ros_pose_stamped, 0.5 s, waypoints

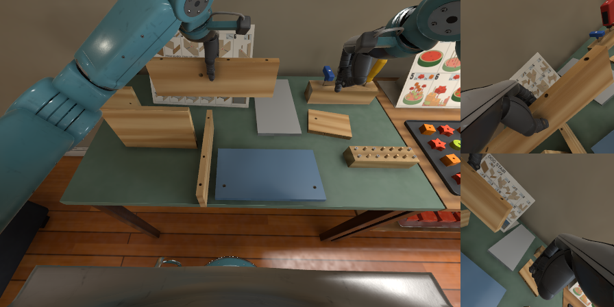R 495 -239 1102, 0 0 -100, 100 0 0, 0, tips 21 44 80, 18 46 124, 6 44 75. L 565 54 1093, 0 0 -100, -100 1 0, 13, tips 15 -31 125, 22 -59 125, 4 -59 126. Base. Camera 134 2 1367, 56 1 -83, 2 -100 0
right_pose: {position: {x: 0.4953, y: -0.2387, z: 1.1022}, orientation: {x: -0.707, y: -0.707, z: 0.001, w: 0.000}}
right_gripper: {position: 0.0000}
right_thumb: {thumb_x: 0.0208, thumb_y: 0.0439, thumb_z: 0.0805}
right_index: {index_x: 0.0176, index_y: 0.0457, index_z: 0.1237}
right_middle: {middle_x: 0.0057, middle_y: 0.0439, middle_z: 0.0747}
left_pose: {position: {x: 0.5650, y: 0.0542, z: 1.0930}, orientation: {x: 0.704, y: -0.710, z: 0.000, w: 0.002}}
left_gripper: {position: 0.0125}
left_thumb: {thumb_x: 0.0153, thumb_y: -0.0315, thumb_z: 0.1245}
left_index: {index_x: 0.0215, index_y: -0.0586, index_z: 0.1255}
left_middle: {middle_x: 0.0044, middle_y: -0.0594, middle_z: 0.1259}
base: {forward: 0.0000, left: 0.0000, turn_left: 0.000}

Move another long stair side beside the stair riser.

right_pose: {position: {x: 0.4949, y: -0.2396, z: 1.1020}, orientation: {x: -0.707, y: -0.707, z: 0.001, w: 0.000}}
right_thumb: {thumb_x: 0.0209, thumb_y: 0.0441, thumb_z: 0.0802}
right_index: {index_x: 0.0168, index_y: 0.0477, index_z: 0.1242}
right_middle: {middle_x: 0.0057, middle_y: 0.0439, middle_z: 0.0746}
left_pose: {position: {x: 0.5649, y: 0.0534, z: 1.0940}, orientation: {x: 0.704, y: -0.710, z: 0.000, w: 0.001}}
left_gripper: {position: 0.0000}
left_thumb: {thumb_x: 0.0169, thumb_y: -0.0493, thumb_z: 0.1186}
left_index: {index_x: 0.0206, index_y: -0.0473, index_z: 0.1213}
left_middle: {middle_x: 0.0040, middle_y: -0.0529, middle_z: 0.1223}
base: {forward: 0.0315, left: 0.0977, turn_left: 0.000}
